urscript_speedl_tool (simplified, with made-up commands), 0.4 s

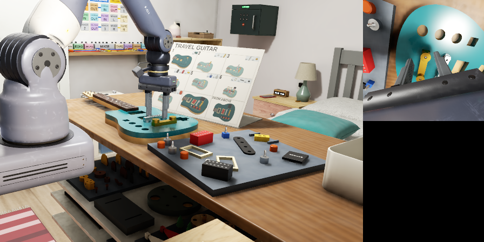R -66 273 1091, 0 100 0, -92 0 40, 45. Base. Camera 354, 1 26 97, 100 -4 0

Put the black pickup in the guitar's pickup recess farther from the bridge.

speedl(in_tool([0.136, -0.163, -0.035, 0.00, 0.00, 0.02]), a=5)
rq_move(150)
set_base([0.000, 0.000, 0.000])
